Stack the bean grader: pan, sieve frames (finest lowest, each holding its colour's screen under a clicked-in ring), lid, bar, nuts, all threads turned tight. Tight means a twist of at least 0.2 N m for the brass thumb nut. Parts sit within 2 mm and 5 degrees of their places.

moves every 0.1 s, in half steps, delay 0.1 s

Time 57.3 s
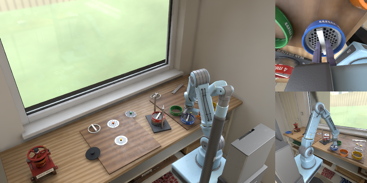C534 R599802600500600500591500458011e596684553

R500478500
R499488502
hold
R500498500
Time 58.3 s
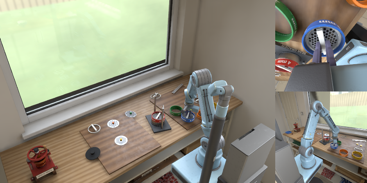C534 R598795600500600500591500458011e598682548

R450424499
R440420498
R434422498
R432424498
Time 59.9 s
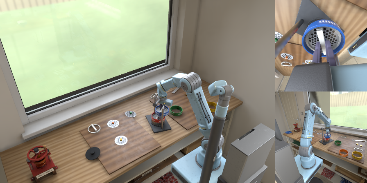C534 R547781599500600500591500458011e580684539

hold
hold
hold
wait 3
R487500496
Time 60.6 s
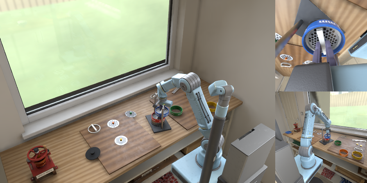C534 R547783599500600500591500458011e579685540

R473500492
R470504489
R476506490
R485506495
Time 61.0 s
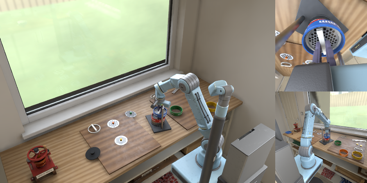C534 R543783598500600500591500458011e577685540

R494506498
R498506499
R498506499
R500510500
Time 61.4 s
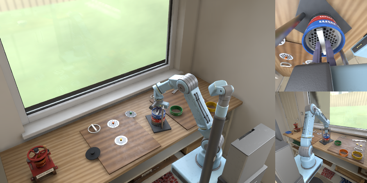C534 R541785597500600500591500458011e575686540

R500510500
R500508500
R500504500
R500504500
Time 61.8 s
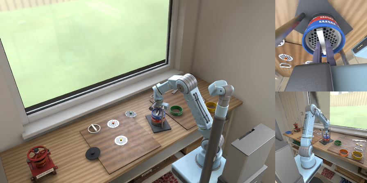C534 R541787597500600500591500458011e575687541

R500506500
hold
hold
hold
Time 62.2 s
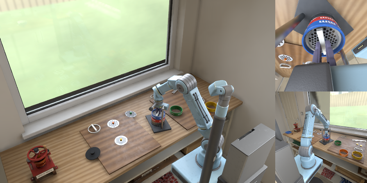C534 R541788597500600500591500458011e574687541

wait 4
R500500500
R500500500500500500511
hold
hold
hold
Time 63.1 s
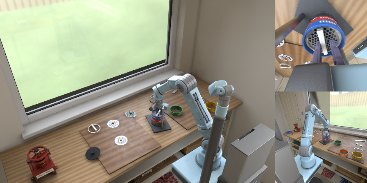C534 R541788597500600500591500458022e574687541

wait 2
R499498502
R498494501
R498478501
R498456499500500500504
R499430498
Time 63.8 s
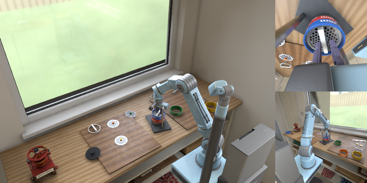C534 R540785598500600500591500458022e575687540

R495412496
R483418488
R467440477
R445466462
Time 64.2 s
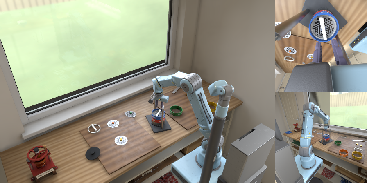C534 R539769596499600500591501458026e580682535

R428488449
R420504442
R418512441
R421528442
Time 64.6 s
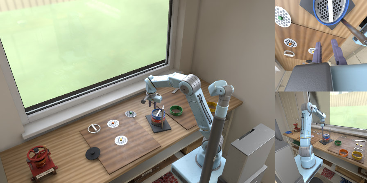C534 R524764586500600500591500458026e576683531

R426544448500498500500
R426552448
R426554448500500500500
R428552449
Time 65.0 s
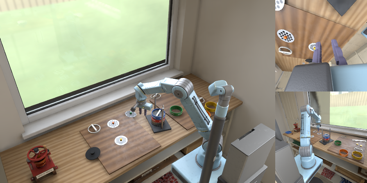C534 R507773574500600500591500458026e566688528

R428552449
R430552449
R430552449
R428554449
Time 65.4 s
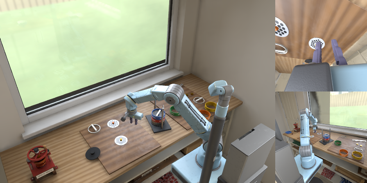C534 R491784563500600500591500458026e554696525

R428552449
R434552455
R443552460
R462544474
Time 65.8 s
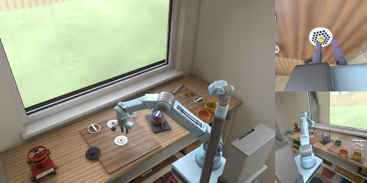C534 R476796553500600500591500458026e542707521

R481530488
R495514496
R499504498
hold
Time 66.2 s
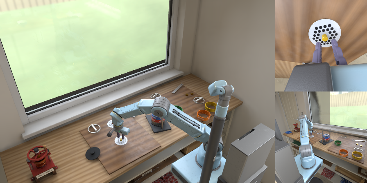C534 R470803549500600500591500458026e537713520

hold
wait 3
R503510505
R504522507
R503528505
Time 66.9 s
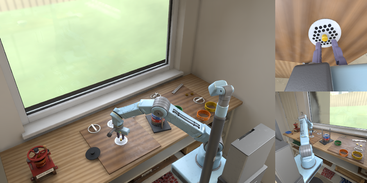C534 R471804549500600500591500458026e537714520

R502526501500500500474
R502516499
R503504497
R502500499
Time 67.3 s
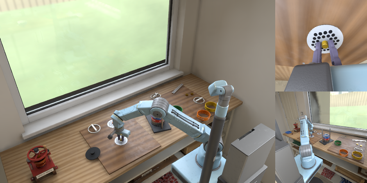C534 R471809550500600500591500458016e535716521

hold
hold
R504478501
R513454506
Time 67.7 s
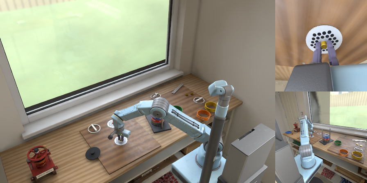C534 R471809549500600500591500458014e536715521

R535434517
R556428530
R570426536
R576428538
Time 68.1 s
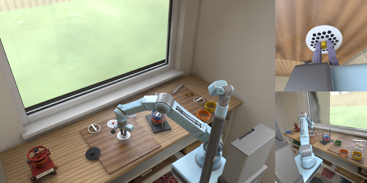C534 R478796553499600500591501458014e543706521

R578430539
R578430541
R576430540
R576432538
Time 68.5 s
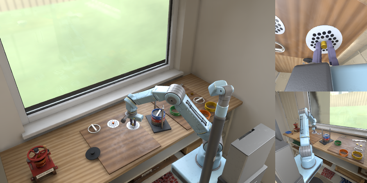C534 R495781561499600500591501458014e558692523

R576432538
R576430540
R574430537
R576430538
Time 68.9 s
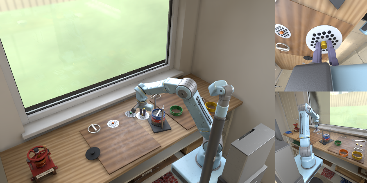C534 R512765570499600500591500458014e573683524

R576436540
R579442543
R587462543
R594482548
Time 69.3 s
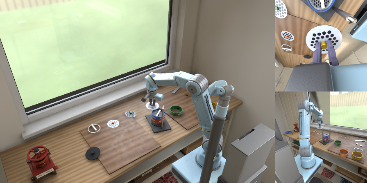C534 R529751578500600500591500458014e587678524

R595494550
R597500551
R598510549
R594522548
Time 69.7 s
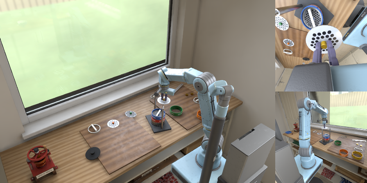C534 R550749589500600500591500458014e597675525

R590532547
R588540546
R587542545
R590544547
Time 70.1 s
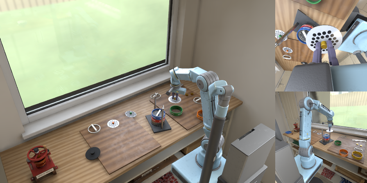C534 R571755599500600500591500458014e600675528

R590542547
R590544547500500500500
R590544547
R588542546e494518553
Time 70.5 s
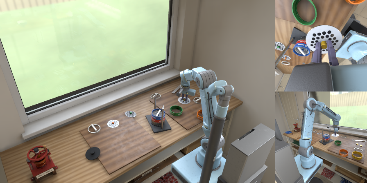C534 R591765609500600500591500458014e600677536

R587542545
R588544546
R590542547
R588540546
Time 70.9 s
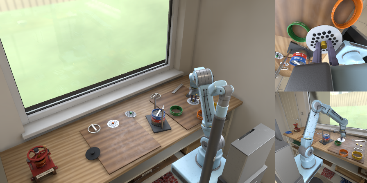C534 R611775619500600499591500458014e600681549

R588542546
R589542544
R590544547
R588544546502500501500
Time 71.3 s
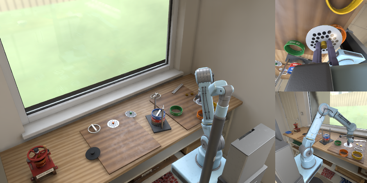C534 R631784628500600499591499458014e606689564

R585542545
R578542539
R553536527
R529526515
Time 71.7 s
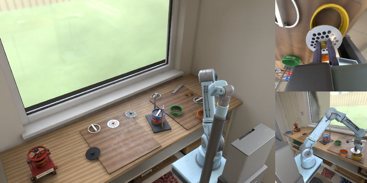C534 R649794638500600500591500459014e616698578

R510514507
hold
hold
hold
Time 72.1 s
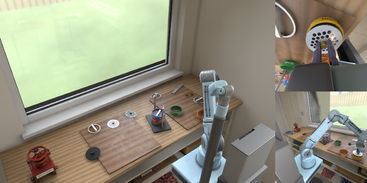C534 R653798640500600500591500458014e618701581

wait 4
R502506499
R503516497
R503526497
R502532499
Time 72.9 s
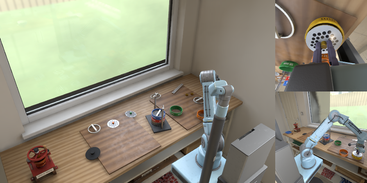C534 R653800639500600500591500459014e618702581

R500532500
R498528501
R498516499
hold
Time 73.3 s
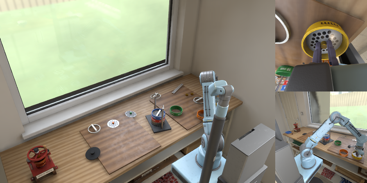C534 R653806639500600500591500458014e619705584

R500502500
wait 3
R500500500500500500511
hold
hold
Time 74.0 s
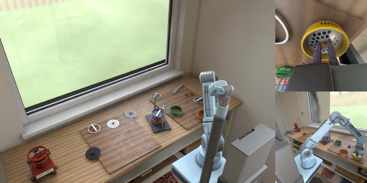C534 R653806639500600500591500458016e619705584

hold
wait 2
R498498501
R497494503
R498476501
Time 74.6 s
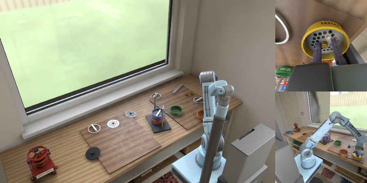C534 R653806639500600500591500458026e619705584

R497458503500502500497
R491450514500508500500
R480458531500516500500
R466476550500526500500
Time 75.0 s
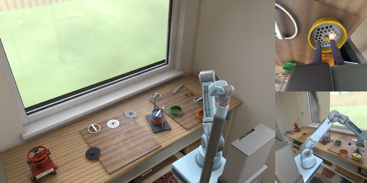C534 R652797642500600500589500454023e618702582

R455492564500534500500
R451502571500536500500
R451504571500536500500
R454512568500534500500
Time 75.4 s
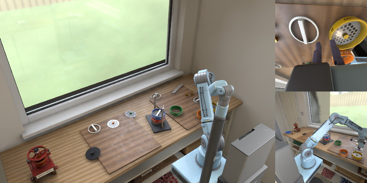C534 R642795656500600500575500434023e611708587

R461522559500530500500e474560538
R474528538500522500500
R485528523500512500500
R495516509
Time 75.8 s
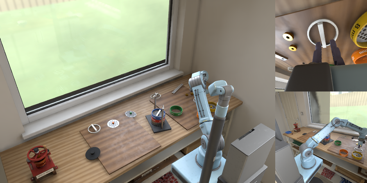C534 R634800666500600500560499420023e606720595

R499506502
hold
hold
hold
hold
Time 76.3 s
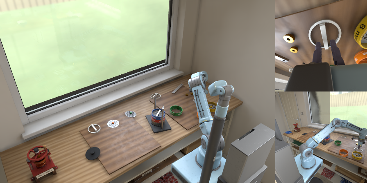C534 R634801667500600500560500420023e605722596

hold
R502510499
R505518497500502500500
R503520497
R501516498500500500478
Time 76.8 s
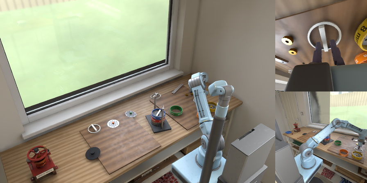C534 R635804667500600500559500419023e606723596

R501510498
R503504497
hold
hold
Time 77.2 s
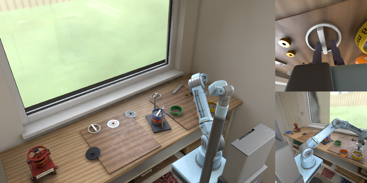C534 R635806666500600500559500420020e606723597

hold
hold
hold
hold
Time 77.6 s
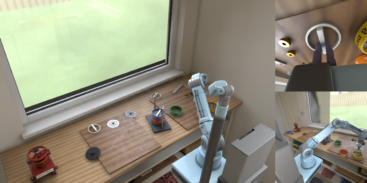C534 R635806666500600500559500420011e606723596

R501482498
R504462493500496500500
R515446479500488500500
R528444465500482500500
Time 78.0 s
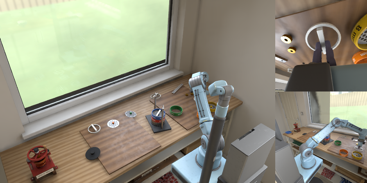C534 R636800665500600500561500421011e606721595

R536458450500474500500
R541478441500468500500
R547490437500466500500
R547494437500466500500
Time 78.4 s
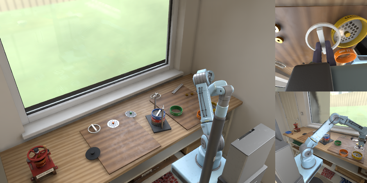C534 R644793654500600500576500435011e610709588

R543500440500466500500
R537504448500470500500
R528508463498478499500
R518512476498488499500
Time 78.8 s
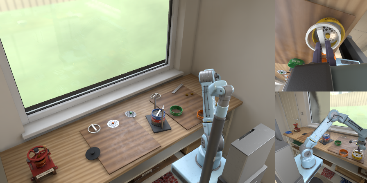C534 R653793642500600500589500455011e617701581

R507508490500494500500
hold
hold
hold
hold
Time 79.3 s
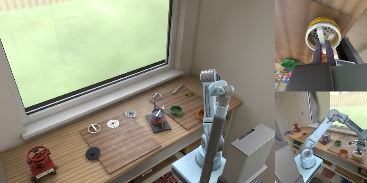C534 R654794640500600500591500459011e618700580

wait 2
R501510498
R500520494
R499528496
R500530500
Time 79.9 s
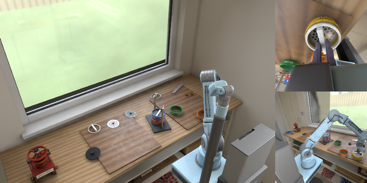C534 R654797639500600500591500459011e619701580

R500528500
R500520500
R500508500
R500502500
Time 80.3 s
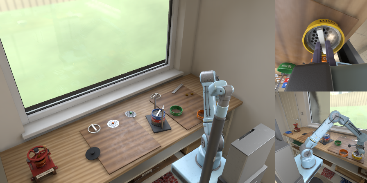C534 R654802639500600500591500459011e619703582

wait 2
R500510500
R500520500
R500530500
R500536500
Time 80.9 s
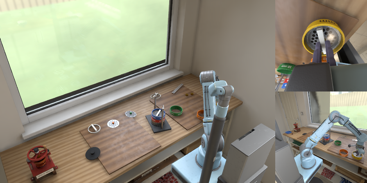C534 R654802639500600500591500459011e619703583

R500536500
R500534500
R500524500
R500512500
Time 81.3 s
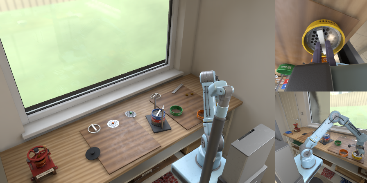C534 R654803639501600501591500458011e619703583

R500496500
R500480500
R500470500
R500474500
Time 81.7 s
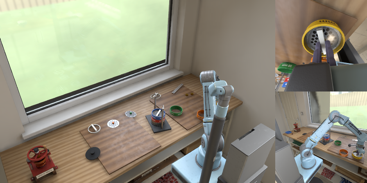C534 R654800639500600500591500459011e619703582

R500488500
hold
hold
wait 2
R485484493
